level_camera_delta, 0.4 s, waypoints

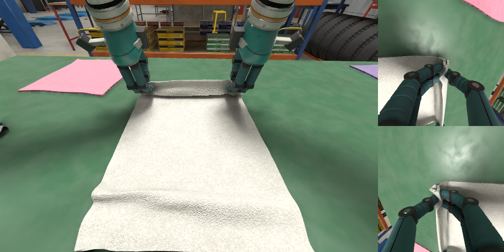R 116 173 340, -5 94 34, 2 34 -94, 0, tips 0 -12 146, 12 5 146, -12 4 147. L -109 173 337, 6 94 34, 1 -35 94, 0, tips 0 13 146, 12 -3 146, -12 -4 146. Base. Head 0 43. Camera 1038, 0 68 73, 100 0 0

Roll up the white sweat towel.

R502500483521500500500t500525486i500482491m500482490 L498500485521500500500t500475486i500516492m500518491 B499500500
